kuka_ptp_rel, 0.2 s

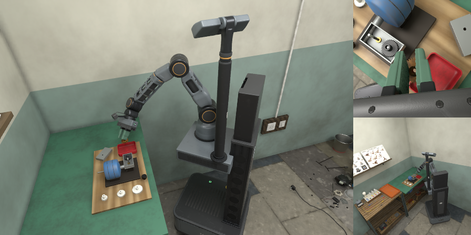R joints -25 22 114 68 40 68, 446 303 160, 7 70 -71, 99 -11 0, 13. Torso joints 488. Base. Camera -269 1034 931, 38 -74 -56, -91 -42 -6

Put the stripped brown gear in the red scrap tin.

PTP_REL {A1 3.37, A2 2.91, A3 0.31, A4 4.44, A5 -1.72, A6 -5.12}
GRIP(0.0)
